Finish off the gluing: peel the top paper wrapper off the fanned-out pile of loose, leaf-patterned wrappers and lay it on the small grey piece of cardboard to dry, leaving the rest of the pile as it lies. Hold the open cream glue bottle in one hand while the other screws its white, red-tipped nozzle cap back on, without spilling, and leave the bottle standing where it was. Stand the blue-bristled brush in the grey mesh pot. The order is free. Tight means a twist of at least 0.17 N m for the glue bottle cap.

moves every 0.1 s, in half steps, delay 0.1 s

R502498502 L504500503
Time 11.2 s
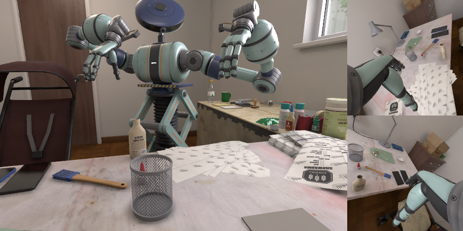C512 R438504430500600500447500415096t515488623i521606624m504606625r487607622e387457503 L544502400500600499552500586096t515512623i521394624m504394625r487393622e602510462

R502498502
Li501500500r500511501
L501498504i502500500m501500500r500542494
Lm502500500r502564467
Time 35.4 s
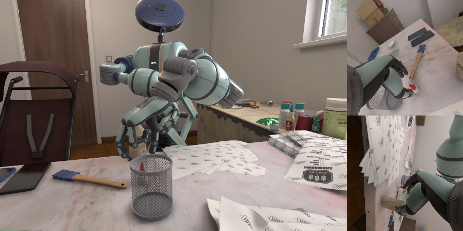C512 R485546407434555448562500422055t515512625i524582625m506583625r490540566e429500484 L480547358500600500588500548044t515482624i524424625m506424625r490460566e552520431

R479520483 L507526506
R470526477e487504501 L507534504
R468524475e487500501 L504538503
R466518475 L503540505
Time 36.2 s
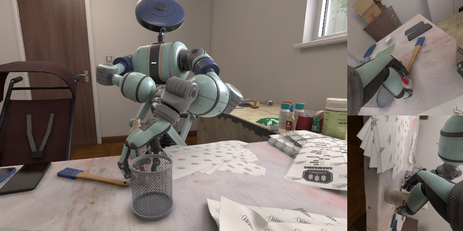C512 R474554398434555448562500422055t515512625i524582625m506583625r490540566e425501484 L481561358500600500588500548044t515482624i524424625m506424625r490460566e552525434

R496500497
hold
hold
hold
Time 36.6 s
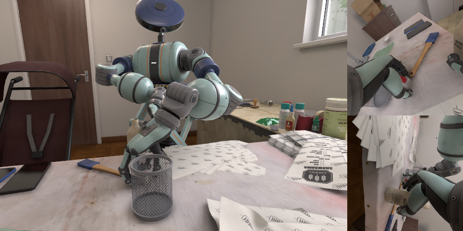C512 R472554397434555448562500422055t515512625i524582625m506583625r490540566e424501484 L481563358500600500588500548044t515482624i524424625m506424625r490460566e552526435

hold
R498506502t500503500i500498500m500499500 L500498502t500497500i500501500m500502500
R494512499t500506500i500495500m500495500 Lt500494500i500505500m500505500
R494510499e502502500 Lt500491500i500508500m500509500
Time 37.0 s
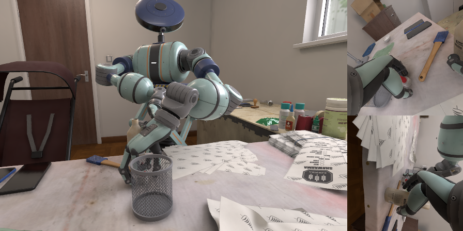C512 R472555397434555448562500422054t515513625i524581625m506582625r490540566e424501485 L481563358500600500588500548042t515481624i524424625m506425625r490460566e552526435

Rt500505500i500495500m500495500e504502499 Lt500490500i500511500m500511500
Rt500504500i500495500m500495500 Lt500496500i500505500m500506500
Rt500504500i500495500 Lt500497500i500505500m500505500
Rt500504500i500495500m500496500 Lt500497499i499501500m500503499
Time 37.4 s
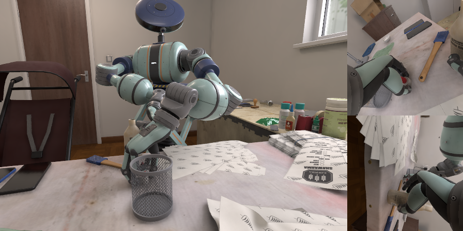C512 R471556396434555448562500422041t515519625i524574625m506575625r490540566e424501484 L481563358500600500588500548024t515473624i524434625m506435626r490460566e552526434

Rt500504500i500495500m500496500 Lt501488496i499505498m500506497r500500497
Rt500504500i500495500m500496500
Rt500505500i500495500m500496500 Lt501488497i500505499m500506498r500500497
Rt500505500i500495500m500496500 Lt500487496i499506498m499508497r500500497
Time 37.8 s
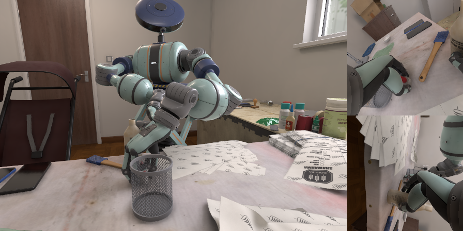C512 R471556396434555448562500422032t515523625i524569625m506571625r490540566e424501484 L481563358500600500588500548020t516470623i523436624m506436625r490460564e552526434

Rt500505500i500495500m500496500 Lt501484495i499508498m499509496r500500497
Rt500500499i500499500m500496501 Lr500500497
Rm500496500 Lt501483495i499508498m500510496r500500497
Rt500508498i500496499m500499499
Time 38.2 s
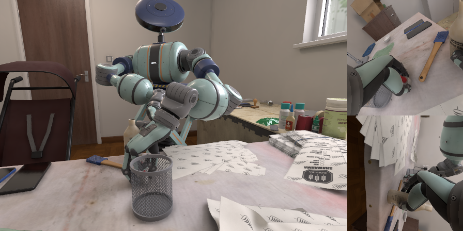C512 R471556396434555448562500422027t515524625i524566626m506567626r490540566e424501484 L481563358500600500588500548019t516470623i524436625m506436625r490460560e552526434

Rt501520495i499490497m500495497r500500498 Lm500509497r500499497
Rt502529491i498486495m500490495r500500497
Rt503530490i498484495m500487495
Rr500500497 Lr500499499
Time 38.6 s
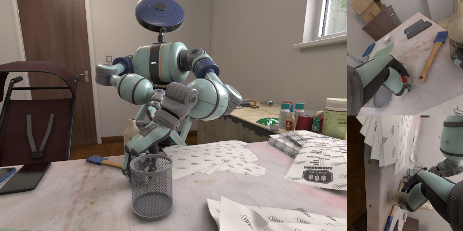C512 R471556396434555448562500422023t515528624i524564625m506566625r490540564e424501484 L481563358500600500588500548019t516470623i524436625m506436625r490459557e552526434

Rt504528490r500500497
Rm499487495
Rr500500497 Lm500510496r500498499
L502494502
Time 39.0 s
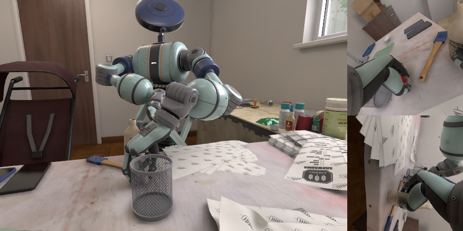C512 R471556396434555448562500422022t514528624i525564625m506566625r490540560e424501484 L481563358500600500588500548019t516470623i524436625m506436625r490458556e552526434

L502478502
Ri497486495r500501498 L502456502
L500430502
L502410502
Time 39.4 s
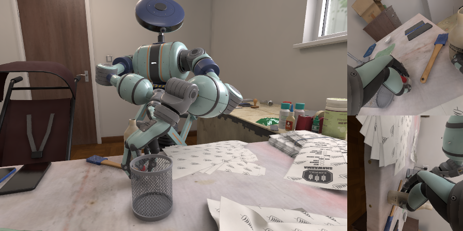C512 R471556396434555448562500422022t514528624i525564625m506566625r490541558e424501484 L481557358500600500588500548019t516470624i524436625m507436625r490456555e552523433

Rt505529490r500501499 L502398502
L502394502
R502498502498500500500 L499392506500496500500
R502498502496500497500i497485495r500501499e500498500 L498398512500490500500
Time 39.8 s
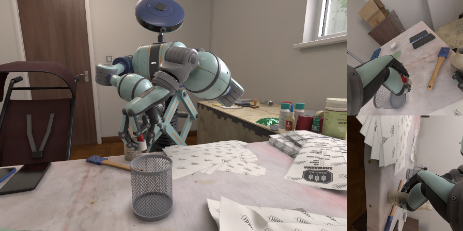C512 R471556396434555448562500422022t515528625i524564625m506566625r490542557e424501484 L481536358500600500587500548019t516470624i524436625m507436625r490456555e551514429

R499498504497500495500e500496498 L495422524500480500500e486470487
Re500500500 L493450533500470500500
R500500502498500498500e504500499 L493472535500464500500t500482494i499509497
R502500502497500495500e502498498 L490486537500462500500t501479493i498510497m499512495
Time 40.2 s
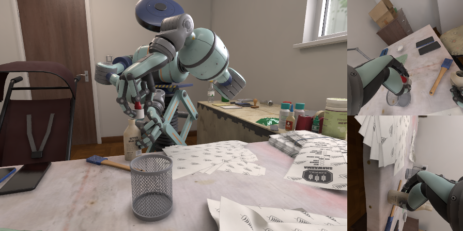C512 R471556396436555447562497422022t515528625i524564626m506566625r490543556e424499484 L480521363500600500578500563019t516470624i524436625m507436625r490456555e553510428

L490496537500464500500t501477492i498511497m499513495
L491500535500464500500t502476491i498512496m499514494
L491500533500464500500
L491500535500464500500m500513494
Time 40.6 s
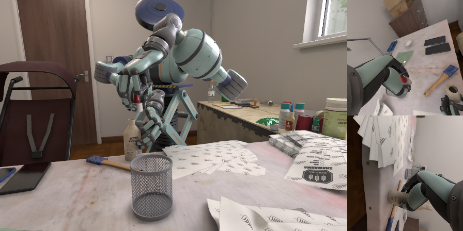C512 R471556396437556446562495422022t514528625i524564625m506566625r490543556e424498484 L477520370500600500557500582018t515470624i524437625m506437625r490456555e553513429

L491500535500462500500
L491500535500462500500t502478492i498510497m499512495
Rt506528489 L491500535500464500500
L493500535500464500500t501480493i498509497m499511495
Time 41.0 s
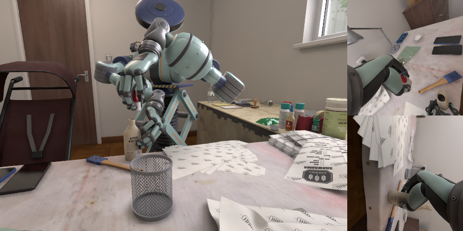C512 R471556396437556446562495422022t514528625i524564625m506566625r490543556e424498484 L475521376500600500536500593018t515470624i524437625m507437625r490456555e551514429

L491500535500464500500t501484495i499508497m500509496
L491500535500464500500t500488496i499506498m501507497
L491500535500464500500t500487496e461492492
L490500537500464500500t501486496m500508497e470474488
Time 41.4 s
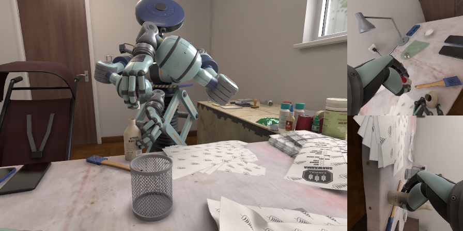C512 R471556396437556446562495422022t515528624i524564625m506566625r490543556e424498484 L473521384500600500506500600019t515470624i523437625m506436625r490456555e544516428

L491498535500464500500t501483495i499508498m499510497e488438479
L491498535502464500500t502479493i499509497m499511495e497410475
L496498530502468500500t502476492i499511497m499513495e496410479
L497500524502476500500t502475491i498512496m500513494e486434487
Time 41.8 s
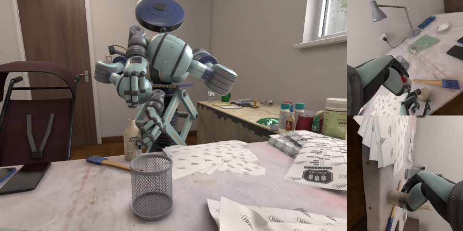C512 R471556396437556446562495422022t515528624i524564625m506566625r490543556e424498484 L471521391500600500479500598018t515470624i523437625m506437625r490456555e544499424

L499500516500484500500t502476491e483458492
L500500510500490500500t502480493i498510497m500511495e487474495
Lt501486496i499506498m500508497e488492498
Lt501487496
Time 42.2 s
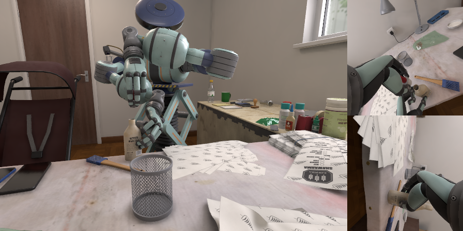C512 R471556396437556446562495422022t515528624i524564625m506566625r490543556e424498484 L470522394500600500469500595018t515470624i523437625m506437625r490456555e544493423

Lm500507497
Lt500487496
hold
Lt501485496m499508497
